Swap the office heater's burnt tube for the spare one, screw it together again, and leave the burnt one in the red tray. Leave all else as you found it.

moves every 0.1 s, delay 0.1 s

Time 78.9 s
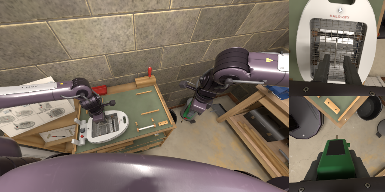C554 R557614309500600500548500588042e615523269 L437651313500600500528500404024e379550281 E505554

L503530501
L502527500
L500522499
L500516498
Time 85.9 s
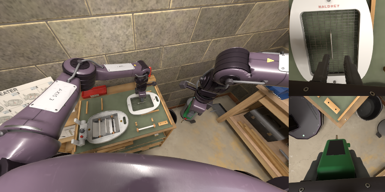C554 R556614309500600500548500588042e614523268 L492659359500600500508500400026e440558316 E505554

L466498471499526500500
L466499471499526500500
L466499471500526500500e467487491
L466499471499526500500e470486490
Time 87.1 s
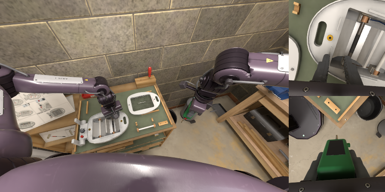C554 R556615309500600500548500588042e615523269 L449658322500600500410500456026e392548296 E505554

L486499488500511500500e487505485
L494500494
L499500498
hold
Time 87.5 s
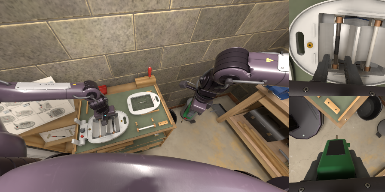C554 R557614309500600500548500588042e615523269 L442658317501600500404501473026e385550289 E505554

L500499499
hold
hold
hold
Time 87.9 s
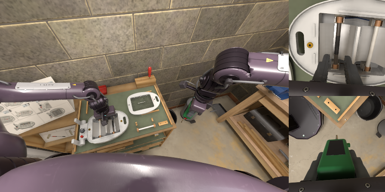C554 R556615309500600500548500588042e614523269 L442658317500600500404500473026e384550289 E505554

L499499499
hold
hold
hold
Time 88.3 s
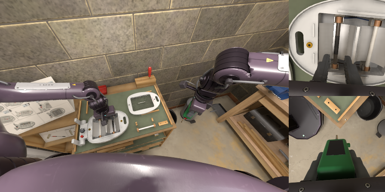C554 R556614309500600500548500588042e615523269 L442658317500600500404500472026e384550289 E505554

L500506499
L500514499
L500521499
L500526499
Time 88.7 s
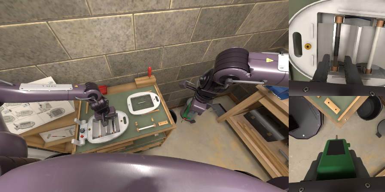C554 R556614309500600500548500588042e615523269 L442662317500600500404500472026e385551290 E505554

L500527499
L500525499
L500519498
L500513498
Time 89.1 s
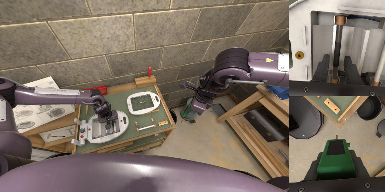C554 R556614309500600500548500588042e615523269 L442674317500600500404500472026e388557293 E505554

L500507499
hold
hold
L500499499500500500474
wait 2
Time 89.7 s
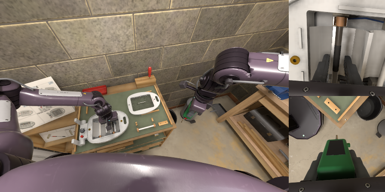C554 R556614309500600500548500588042e615523269 L442677317500600500404500472026e389559293 E505554

hold
hold
hold
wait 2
L500497499
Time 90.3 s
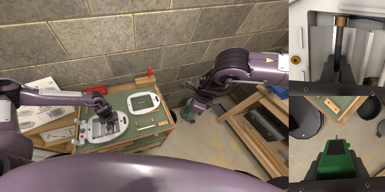C554 R556614309500600500548500588042e614523269 L442677317500600500404500472010e389559293 E505554

L500496499
L500496499
L500497499
L500498499
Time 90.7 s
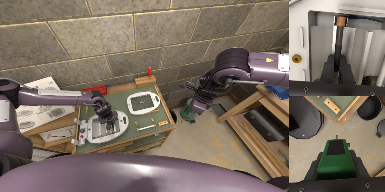C554 R556614309500600500548500588042e615523269 L442675317500600500404500472010e389558293 E505554

hold
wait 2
L500490499
L500480499
L500471498
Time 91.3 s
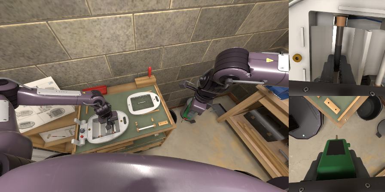C554 R556614309500600500548500588042e615523269 L442674317500600500404500472010e388557293 E505554

L499467499
L495467506501497500500
L490473513502493500500
L483485525504485498500
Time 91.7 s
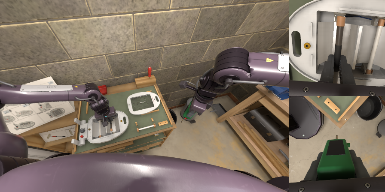C554 R556614309500600500548500588042e615523269 L441660318500600501404501471010e384552288 E505554

L476497535506477497500
L472503541507474496500
L470506544508474496500
L469507545508473496500
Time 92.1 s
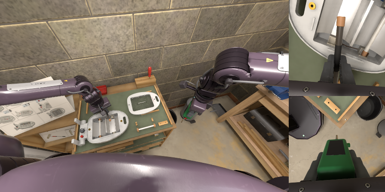C554 R556614309500600500548500588042e615523269 L431657333503600509418508443010e381551284 E505554

L469507544508473496500e503504504
L469507544508473496500e505504507
L470506544509473496500e508506511
L469506544508474496500
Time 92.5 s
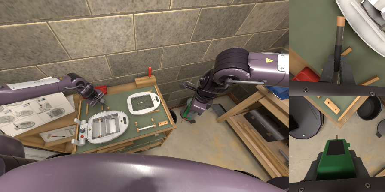C554 R557615309500600500548500588042e615523269 L417661353503598522449520417010e381554284 E505554

L469506544508474496500
L469507544508473497500
L469507543508473497500
L471506540508475496500
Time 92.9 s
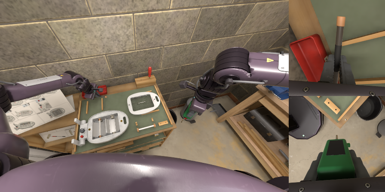C554 R557614309500600500548500588042e615523269 L403664373498594533487532406010e386558289 E505554

L474505536507478497500
L482503526505483498500
L489501516504489499500
L495499506502495500500
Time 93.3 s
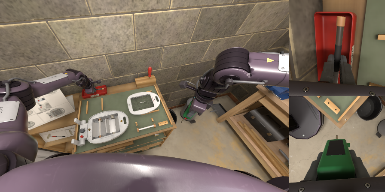C554 R557614309500600500548500588042e615523268 L392667389490591540520541411010e394565296 E505554

hold
hold
L501499499
hold
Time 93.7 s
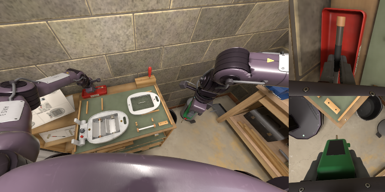C554 R556614309500600500548500588042e615523268 L390667391489591541524542413010e396566297 E505554

hold
hold
hold
hold
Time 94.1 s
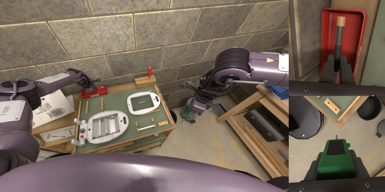C554 R556614309500600500548500588042e615523268 L390667391489591541524542413010e396566297 E505554

L502498498
L502498498
hold
hold
L500504500
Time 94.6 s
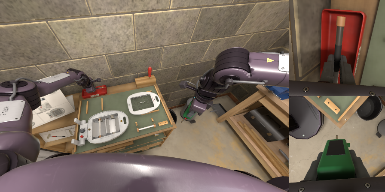C554 R556614309500600500548500588042e615523268 L390667391489591541524542413010e396566297 E505554

L499511502
L499518505
L498521506
L500518504
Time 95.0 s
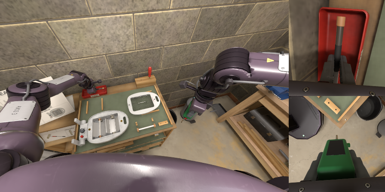C554 R557614309500600500548500588042e615523268 L390674394489591540524542412010e401570300 E505554

L500513502
L500510499
L500507497
L500503497
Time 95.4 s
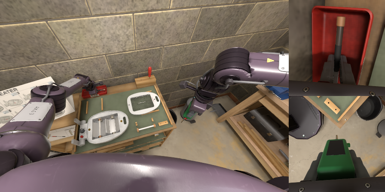C554 R556614309500600500548500588042e615523268 L389680395489591541524542413010e410577302 E505554

hold
hold
hold
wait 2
L501496495
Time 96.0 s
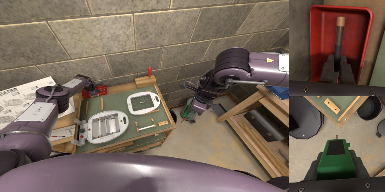C554 R556614309500600500548500588042e615523268 L389681395489591541524542413010e412579303 E505554

hold
hold
hold
hold
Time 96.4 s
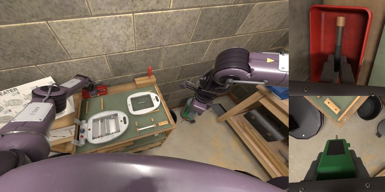C554 R556614309500600500548500588042e615523268 L389681395489591541524542413010e410578303 E505554

L501498497500500500510
L501498497500500500508
hold
hold
hold
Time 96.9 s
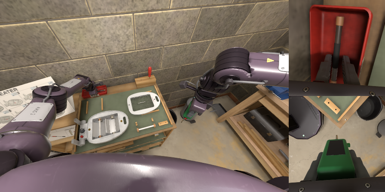C554 R556614309500600500548500588042e615523268 L389681395489591541524542413020e410578303 E505554

hold
hold
hold
hold
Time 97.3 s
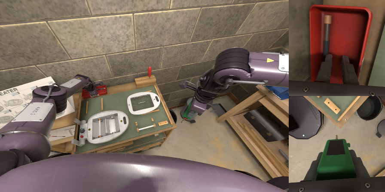C554 R556614309500600500548500588042e615523268 L389681395489591541524542413018e410578303 E505554

hold
hold
hold
hold
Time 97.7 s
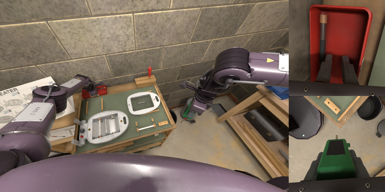C554 R556614309500600500548500588042e615523268 L389681395489591541524542413018e410578303 E505554

L501490495
L502480493
L503468490
L506461486e469470487
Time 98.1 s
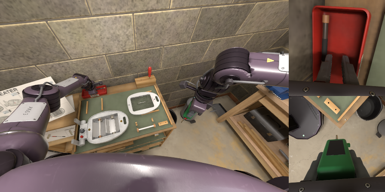C554 R556614309500600500548500588042e615523268 L389677394488591541524542413018e404574301 E505554

L514461480499500499500e473470487
L525468474497500499500
L537481468496500499500
L546492463495500499503
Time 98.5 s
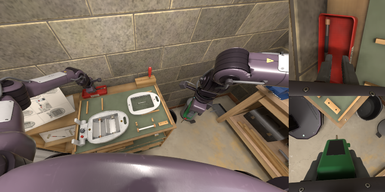C554 R557614309500600500548500588042e615523269 L396662386489591539524541412018e391561294 E505554

L550498461494500498500
L551500461493500498500
L551501460493500498500e506499507
L551501460494500498500
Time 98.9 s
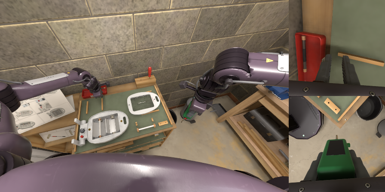C554 R556615309500600500548500588042e615523269 L416660370491594532525533409021e387560291 E505554

L550501461494500499500
L550501460494500499500
L550501460494500498500
L550501461493501498503e520506517
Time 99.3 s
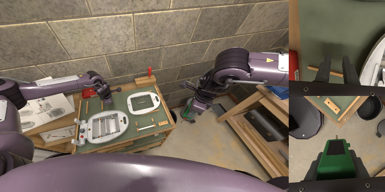C554 R556614309500600500548500588042e615523269 L438660353493597523526524407021e390561294 E505554

L550501461493501498500e524506519
L550500461494500498500e526509518
L550500460494500499500e528511518
L549500461494500499500e533509519
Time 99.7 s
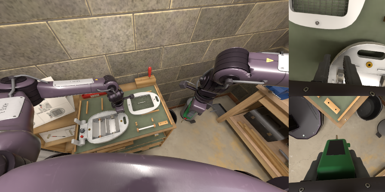C554 R556614309500600500548500588042e614523269 L461661336496599514526515404024e399564301 E505554

L549500461494500498500e537502520
L548500461494500498500e541497520
L543500465495500499500e538499516
L536500471496500499503e537495513
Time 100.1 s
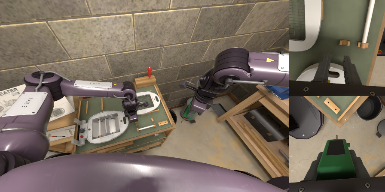C554 R556614309500600500548500588042e614523269 L482661319498600505526506404024e415565310 E505554

L525500478497500499500e527494509
L516499486498501499500e515500504
L507499492
hold
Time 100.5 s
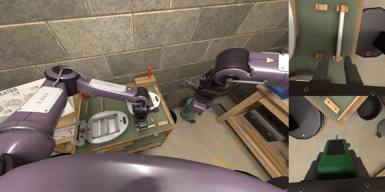C554 R556614309500600500548500588042e614523269 L494661309499600501526501403027e427564313 E505554

hold
hold
hold
hold
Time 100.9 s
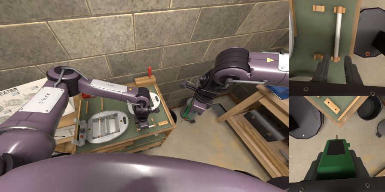C554 R556614309500600500548500588042e614523269 L495661309500600500525500403027e428564313 E505554

hold
hold
L497501501
hold
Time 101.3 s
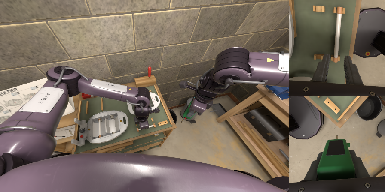C554 R556614309500600500548500588042e614523269 L495661309500600500525500403027e428564313 E505554

L497500500
hold
L499500499
hold
L500501499
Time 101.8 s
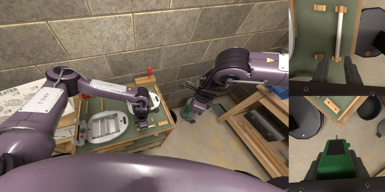C554 R556614309500600500548500588042e614523269 L495661309500600500525500403027e427565313 E505554

L504507500
L507514500500499500500
L510521501
L511525501
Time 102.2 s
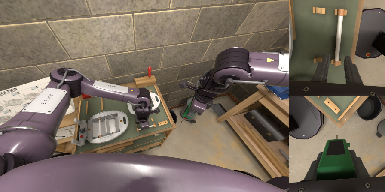C554 R556614309500600500548500588042e614523269 L497665310499600500526500403027e430567313 E505554

L506526500
L502524499500500499500
L500519499
L499513499
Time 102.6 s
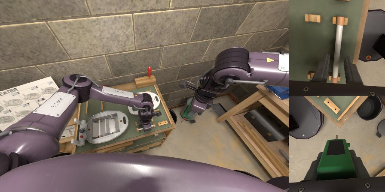C554 R556614309500600500548500588042e614523268 L500676310500600500526500403027e434573312 E505554

L499507499
hold
hold
L499499499500500500474
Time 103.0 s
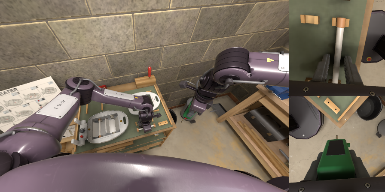C554 R556614309500600500548500588042e614523269 L500680310500600500526500403027e435575311 E505554

L498499499
hold
hold
hold
hold
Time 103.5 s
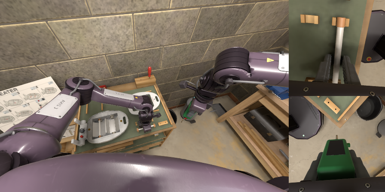C554 R556614309500600500548500588042e614523269 L500680310500600500526500403014e435575311 E505554

hold
hold
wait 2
L499490499e500491503
L499479499
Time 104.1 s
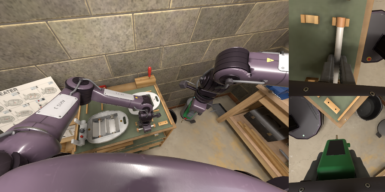C554 R556614309500600500548500588042e614523269 L500680310500600500526500403010e435575311 E505554

L498467499
L497460499500501500500
L489460500500505500500
L480467501500510500500
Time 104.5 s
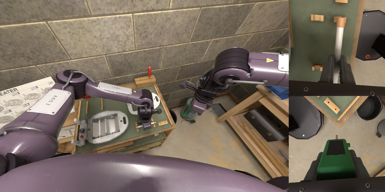C554 R556614309500600500548500588042e614523269 L499665310500600500524500403010e432568313 E505554

L473479502500519500500
L468489503500527500500
L463496503500530500500e472484493
L460499503500530500500
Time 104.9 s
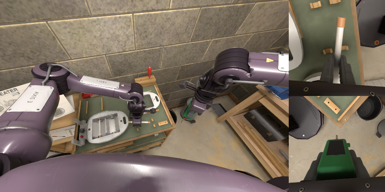C554 R556614309500600500548500588042e614523269 L487657312500600500492500400010e421560312 E505554

L459500503500530500500
L459500503500531500500
L459500503500531500500
L459500503500530501500
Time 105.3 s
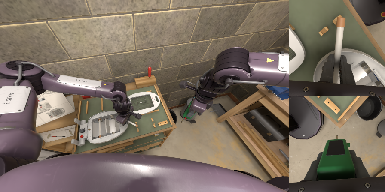C554 R556614309500600500548500588042e614523269 L469657314500600500448500415010e406554307 E505554

L460500503500531501500e474489482
L460501504500531500500e475488481
Re499501501 L462501504500529500500e475493478
L466500502500526500500e476502477
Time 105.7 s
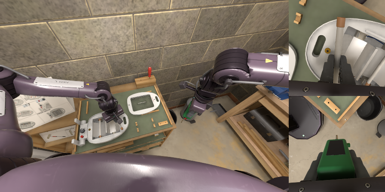C554 R556615309500600500548500588042e614523269 L451658316500600500415500447010e393549298 E505554

L474499502500520500500e483503482
L483500501500513500500
L492499500501507500500
hold
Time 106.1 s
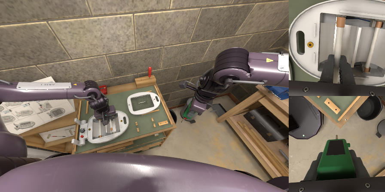C554 R557614309500600500548500588042e615523269 L442658317500600500404500471010e385550290 E505554

hold
hold
hold
hold
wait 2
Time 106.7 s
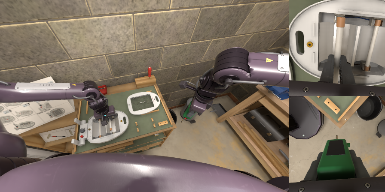C554 R556615309500600500548500588042e615523269 L442658317500600500404500472010e384550289 E505554

L501499499
hold
hold
hold
L500509498
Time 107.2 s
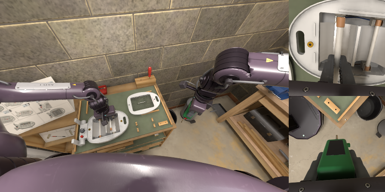C554 R556615309500600500548500588042e615523269 L442658317500600500404500472010e385550289 E505554

L500519498
L500526498
L500528498500500500500
L500525498
